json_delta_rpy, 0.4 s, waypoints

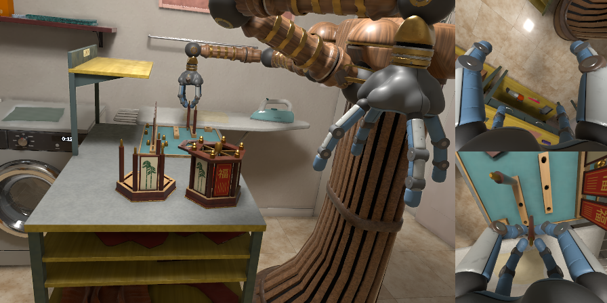R 634 -610 153, -1 1 -100, 66 -75 -1, 28, tips 0 -24 179, 23 0 179, 0 23 179, -24 0 179. L 202 654 341, 0 0 -100, 0 -100 0, 195, tips 0 110 179, 110 0 179, 0 -110 179, -110 0 179. Base. Camera 511 1218 544, -6 -94 -33, -99 2 10

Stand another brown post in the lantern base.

{"right": {"position": {"x": 0.2, "y": 0.1, "z": -6.4}, "rotation": {"roll": 0.0, "pitch": -0.1, "yaw": 0.0}, "grip": 0.13, "thumb": {"thumb_x": 0.0, "thumb_y": 2.4, "thumb_z": 0.0}, "index": {"index_x": -2.8, "index_y": 0.0, "index_z": 0.1}, "middle": {"middle_x": 0.0, "middle_y": -2.8, "middle_z": 0.1}, "ring": {"ring_x": 3.1, "ring_y": 0.0, "ring_z": 0.0}}, "left": {"position": {"x": -0.1, "y": 0.2, "z": -0.3}, "rotation": {"roll": -0.1, "pitch": 0.0, "yaw": 0.0}}, "base": {"forward": 0.0, "left": 0.1, "turn_left": 0.0}}
